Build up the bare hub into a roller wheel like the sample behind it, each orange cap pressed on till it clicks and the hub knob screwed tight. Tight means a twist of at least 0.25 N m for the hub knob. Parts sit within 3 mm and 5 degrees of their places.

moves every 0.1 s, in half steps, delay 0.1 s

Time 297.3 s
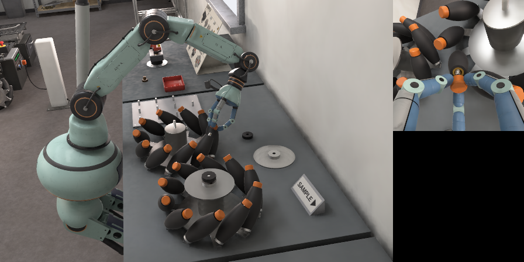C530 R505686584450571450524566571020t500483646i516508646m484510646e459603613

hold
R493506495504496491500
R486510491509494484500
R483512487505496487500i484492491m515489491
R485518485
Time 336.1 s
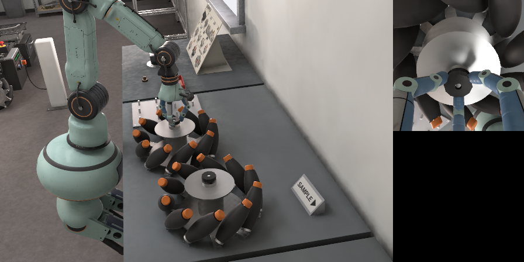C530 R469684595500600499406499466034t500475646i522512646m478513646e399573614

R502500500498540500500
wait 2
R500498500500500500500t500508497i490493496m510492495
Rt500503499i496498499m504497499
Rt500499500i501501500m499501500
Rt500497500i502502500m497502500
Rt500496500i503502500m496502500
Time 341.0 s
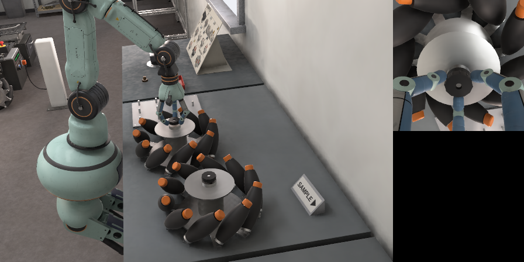C530 R469683595500600499416500554041t500471646i525514646m475514646e399573614

Rt500501501i501500500m500500501
Rt500504498i493496497m506496497
Rt500511496i484491493m515491493
R500500500500506500500t500514494i480489491m518489491
R500500500500544500500t500510496i484491493m514492493
R500500500498586500500t500508496i486493494m512493494
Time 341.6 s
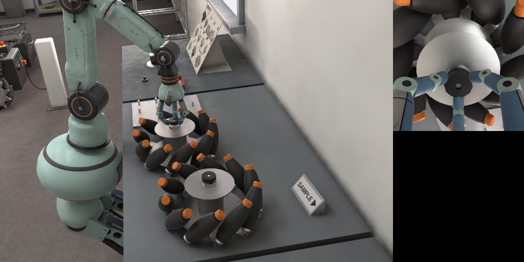C530 R469683595500600499419500559034t500475645i522512646m478512646e399573614

R500500500498606498500t500508497i487494495m512493495
R500500500500606498500t500510497i485493494m514492494
R500500500500606500500t500513495i481491491m517490492
R502500500498610500500t500515494i479490490m519489490
R500500500498610500500t500514494i480490490m518489491
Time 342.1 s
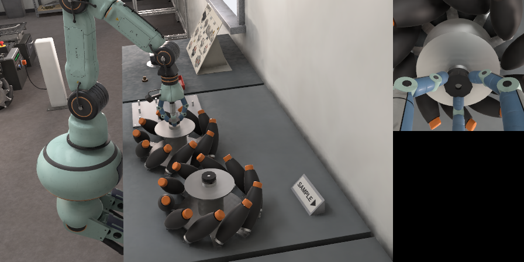C530 R469684595500600499505501600034t500475645i522512646m478512645e399573614

R500500500500608498500t500513495i481491491
R500500500500606498500t500512495m517490492
R500500500498608500500i482492492m516491492
R500500500498610500500
R500500500500608498500i483492492
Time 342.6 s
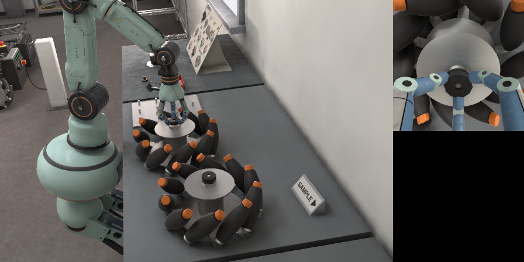C530 R469684595499600499588501547034t500475645i522512646m478512645e399573614

R500500500500608498500
R500500500500608500500
R500500500498610500500
R500500500498608500500
R500500500500608500500
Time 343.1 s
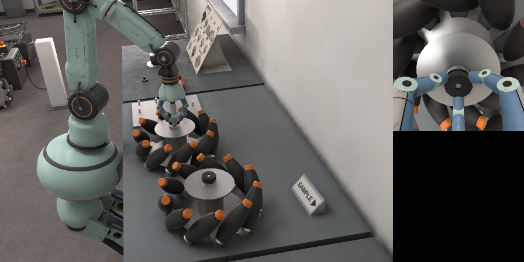C530 R469684595500600499586500448034t500475645i522512645m478512646e399573614

R500500500500608498500
R500500500498608498500
R500500500498606500500
R500500500500606500500
R498500500498610500500
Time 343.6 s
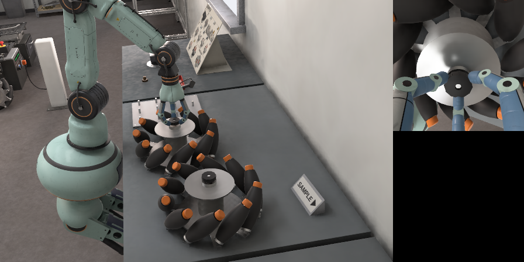C530 R469684595500600499501499400034t500475645i522512645m478513646e399573614

R498500500498610500500
R500500500498608500500
R500500500500608498500i482493492m516490492
R500500500500608498500
R500500500498606500500
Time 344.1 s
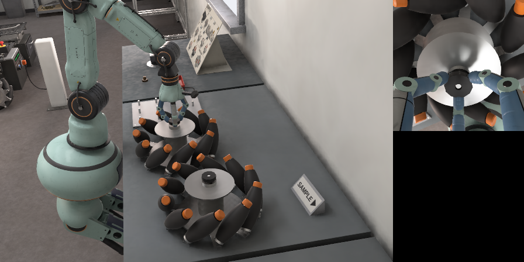C530 R469684595500600499420500440034t500475645i522513646m478513646e399573614

R500500500498600500500
R500500502500562500500
hold
hold
hold
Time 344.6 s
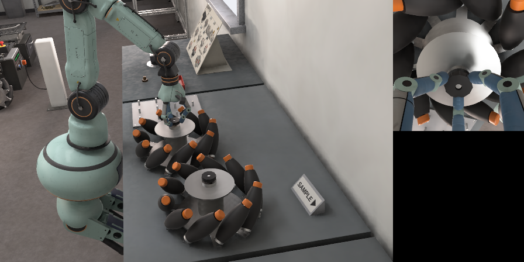C530 R469684595500600499400500504035t500475645i522513646m478513646e399573614

Rt500506498i490496497m509495497
Rt500501500i499500500m501500500
Rt500498500i502501500m498501500
R500500500t500496500i503502500m496502500
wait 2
Rt500498500i502501500m498501500
Rt500498500i502501500m498501500
R500500500500476500500t500497501
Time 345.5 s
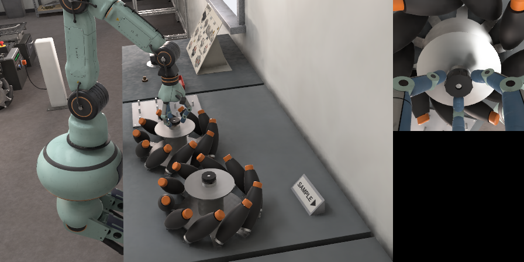C530 R469684595500600499400500504044t500470646i526515646m474515646e399573614

R500500500500432500500
R500500500500404500500i501500501m499501501
R500500500500396500500i501500500
R500500500502392500500
R500500500502392500500
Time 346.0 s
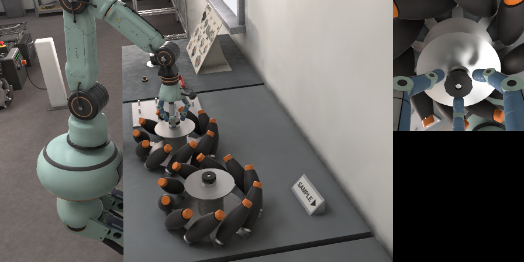C530 R469684595500600499417499444049t500468646i528516647m472516647e399573614

R500500500500392500500
R500500500500392500500
R500500500502392502500
R500500500502394502500
R500500500500392500500
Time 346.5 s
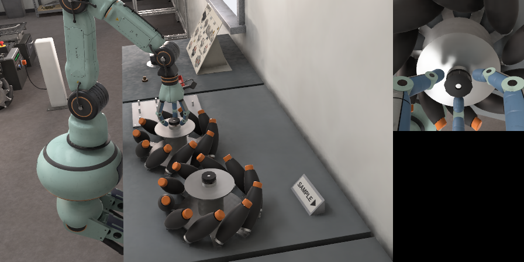C530 R469684595500600499496499400049t500468647i528516646m472517647e399573614

R500500500500392500500
R500500500502394500500
R500500500502392502500
R500500500500394502500
R500500500500392500500
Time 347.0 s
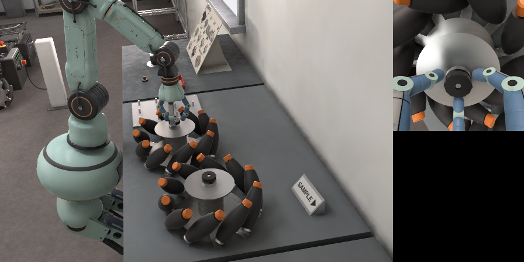C530 R469684595500600500583500445049t500468647i528516646m472517647e399573614

R500500500502390500500
R500500500502394500500
R500500500500392500500
R500500500500392500500
R500500500500394502500
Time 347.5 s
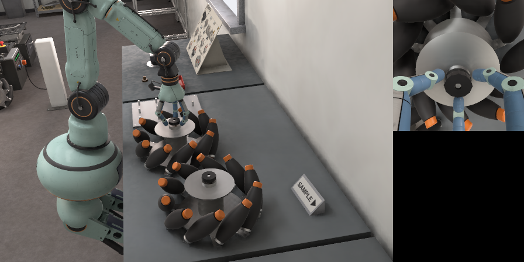C530 R469684595500600500585500552049t500468647i528516646m472517647e399573614

R500500500500394502500
R500500500502390500500
R500500500502392500500
R500500500500392500500
R500500500500392500500
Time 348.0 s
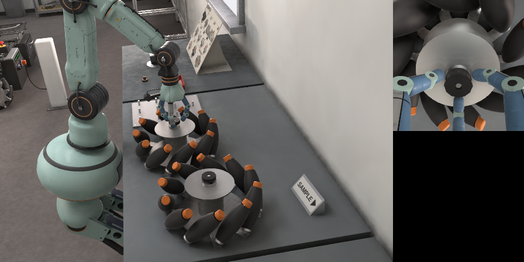C530 R469684595500600500500500600049t500468647i528516646m472517647e400573614

R500500500502394500500
R500500500502394500500
R500500500500416500500
R500500500500460500500
hold
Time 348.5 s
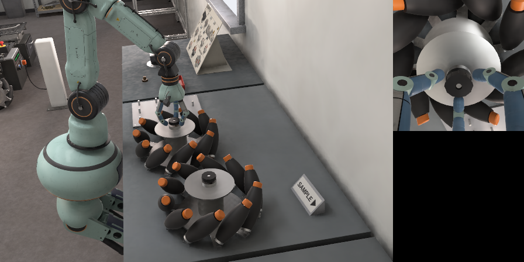C530 R469684595500600499418500557049t500468647i528516646m472517647e399573614

hold
Rt500505500i496498500m505497499
hold
Rt500505500m505497500
Rt500504500i496498500m504498500
